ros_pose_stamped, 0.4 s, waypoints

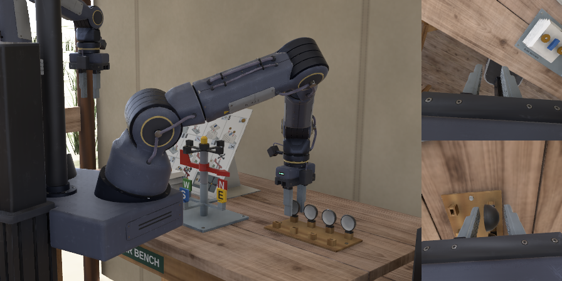R 501 -329 40, 0 0 -100, 97 -25 0, 40. L 402 298 316, -1 0 -100, 21 -98 0, 31. Base. Camera -960 -997 533, 83 53 -19, 54 -84 0
right_pose: {position: {x: 0.5010, y: -0.3293, z: 0.0405}, orientation: {x: -0.790, y: -0.613, z: 0.001, w: 0.001}}
right_gripper: {position: 0.0397}
left_pose: {position: {x: 0.4025, y: 0.2984, z: 0.3157}, orientation: {x: -0.995, y: -0.103, z: 0.002, w: 0.001}}
left_gripper: {position: 0.0305}
base: {forward: 0.0000, left: 0.0000, turn_left: 0.000}

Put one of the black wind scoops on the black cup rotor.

right_pose: {position: {x: 0.5010, y: -0.3299, z: 0.0405}, orientation: {x: -0.790, y: -0.613, z: 0.001, w: 0.001}}
right_gripper: {position: 0.0000}
left_pose: {position: {x: 0.4026, y: 0.2983, z: 0.3157}, orientation: {x: -0.995, y: -0.103, z: 0.003, w: 0.001}}
base: {forward: 0.0001, left: 0.0002, turn_left: 0.000}
